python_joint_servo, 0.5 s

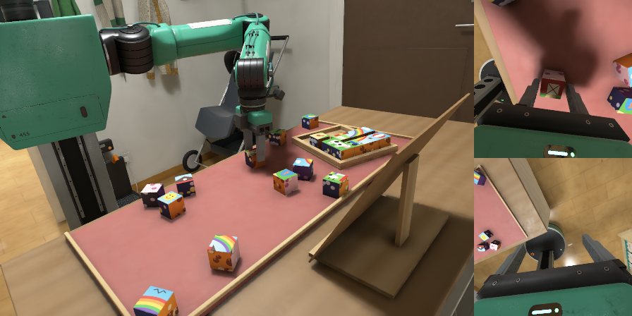R joints 116 45 -90 107 -67 102 -116, 515 -199 330, 0 0 -100, 0 -100 0, 110. L joints 67 92 -81 127 85 -77 124, 383 445 44, -1 -6 -100, 100 -1 -1, 52. Torso joints 587. Base. Camera 1077 72 385, -83 38 -41, 46 88 -11
right.servo_j([2.021, 0.779, -1.571, 1.860, -1.169, 1.777, -2.017])
right.gripper.move(0.110)
left.servo_j([1.175, 1.612, -1.409, 2.215, 1.490, -1.344, 2.166])
left.gripper.move(0.052)
torso.move(0.587)
base.move(0.000, 0.000, 0.000)

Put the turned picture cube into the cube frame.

right.servo_j([2.021, 0.779, -1.571, 1.861, -1.169, 1.777, -2.017])
left.servo_j([1.174, 1.594, -1.403, 2.237, 1.432, -1.389, 2.218])
